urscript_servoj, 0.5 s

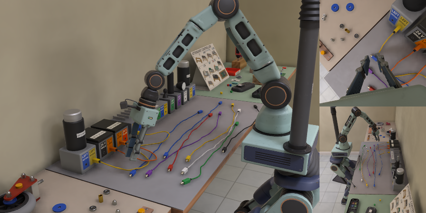R joints -12 28 26 113 -7 21 -22, 452 336 89, 19 32 -93, 87 -49 1, 25. Torso joints 307. Base. Camera -226 1261 661, 48 -81 -33, -86 -50 -3
servoj([-0.2124, 0.4921, 0.4530, 1.9762, -0.1150, 0.3687, -0.3793])
rq_move(208)
set_torso([0.307])
set_base([0.000, 0.000, 0.0000])

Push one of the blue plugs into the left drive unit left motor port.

servoj([-0.1884, 0.5125, 0.4910, 1.9652, -0.1160, 0.3759, -0.4289])
